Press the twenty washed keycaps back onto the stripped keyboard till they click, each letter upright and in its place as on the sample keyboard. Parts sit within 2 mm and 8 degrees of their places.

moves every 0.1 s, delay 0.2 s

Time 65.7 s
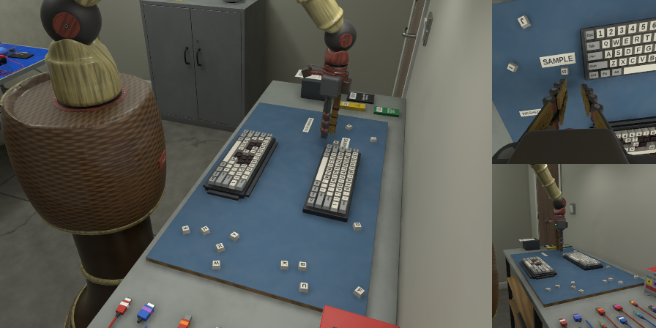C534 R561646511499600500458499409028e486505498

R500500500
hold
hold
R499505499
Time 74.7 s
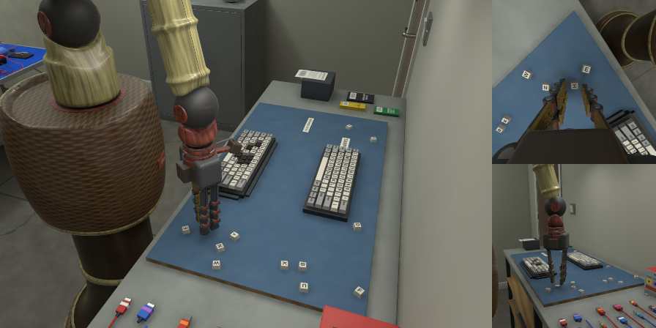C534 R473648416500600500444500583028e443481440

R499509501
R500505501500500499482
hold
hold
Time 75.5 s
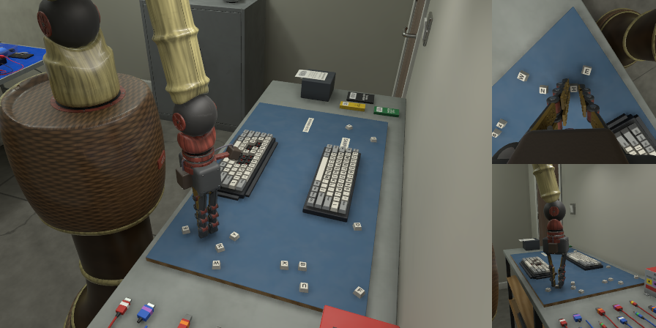C534 R472652416500600500444500583014e445484439

hold
R500498501500499500495
R500492502500490500500
R501484506500478500500
R503479514499466500500
R505479522500458500500
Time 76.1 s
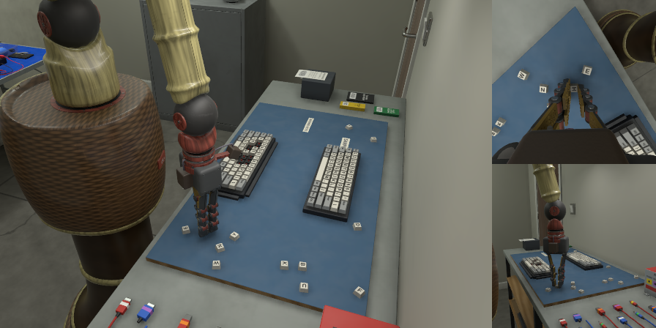C534 R473651417500600500436500576014e444482441

R507483528500454500500
R509488531500453500500
R510492532501454500500
R509494533501454500500
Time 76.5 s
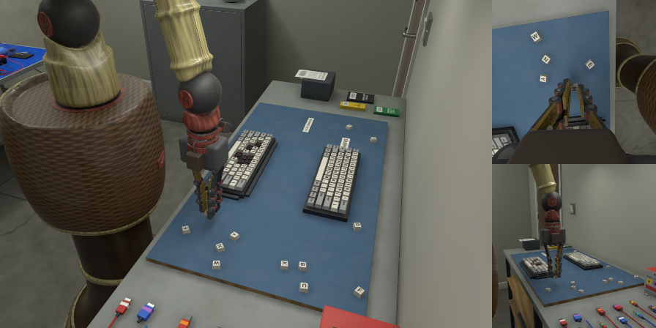C534 R475643426500600499403501525014e443476450

R509496532501453500500
R509498533501453500500
R509499533501454500500
R509499532500454500500
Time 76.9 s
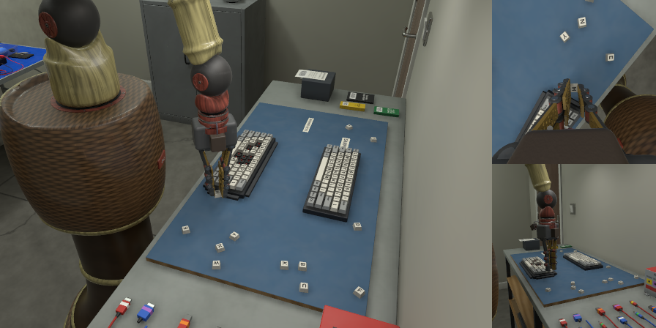C534 R480641440500600499410500457014e445475458

R509499532500453500500
R510498532501453500500
R510498532501454500500
R510499532501454500500
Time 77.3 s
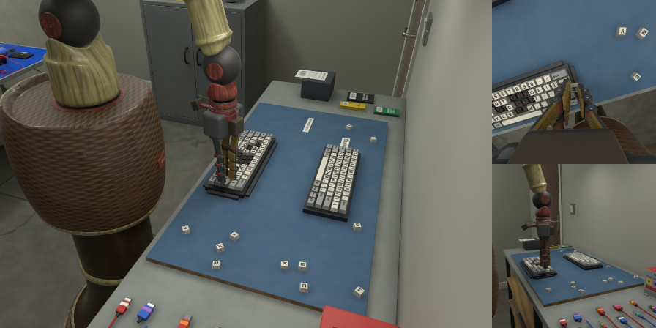C534 R484641454500600499457499410014e448474466

R509499532501453500500
R509499532501453500500
R509500532501454500500
R509501531501454500500
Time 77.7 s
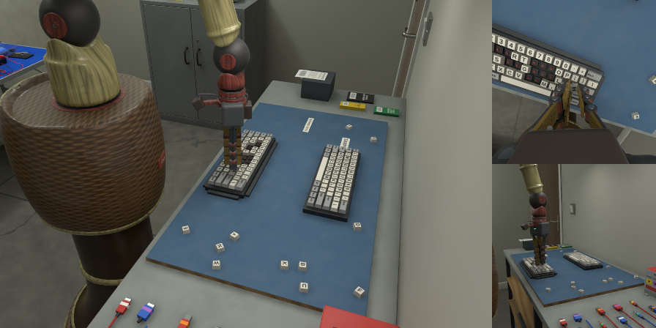C534 R488641467500600499525499403014e450475475

R509501531501453500500
R509502530501455500500
R506503523501465500500
R503504513501477500500
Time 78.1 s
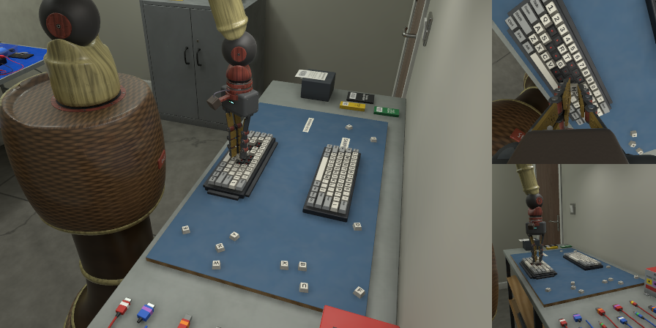C534 R492642481500600499580499441014e453476483

R501502505501488499500
hold
hold
hold
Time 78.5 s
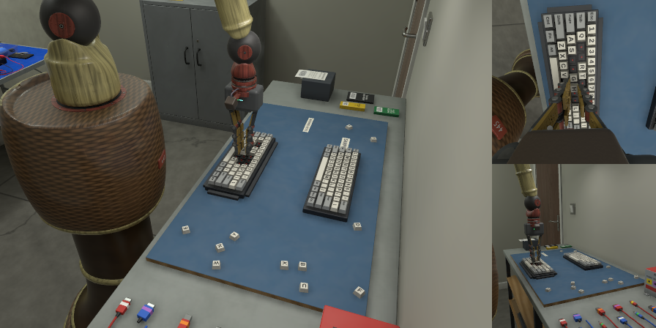C534 R494644487500600499594500467014e454477485

hold
R499499499
hold
R498498498
hold
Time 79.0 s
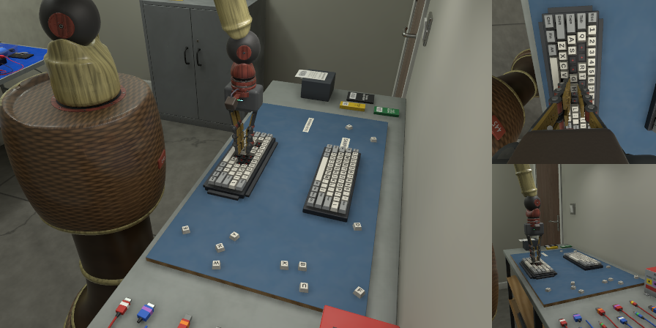C534 R494644486500600500594499467014e455477485

hold
hold
R499502500
R499504500
R499505499
